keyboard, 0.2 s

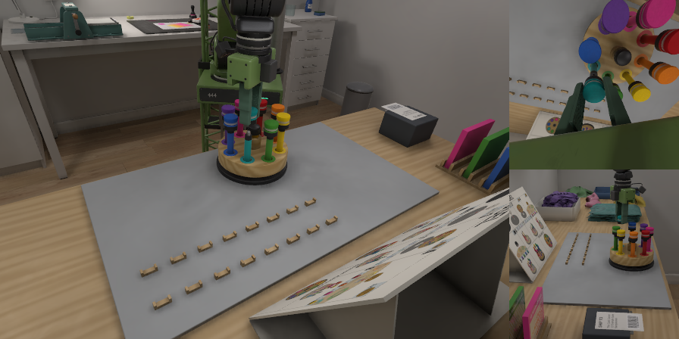R 6 280 583, 0 100 0, 44 0 90, 30. Base. Camera 442, 3 57 82, 100 -6 0

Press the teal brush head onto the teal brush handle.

> f15 x29
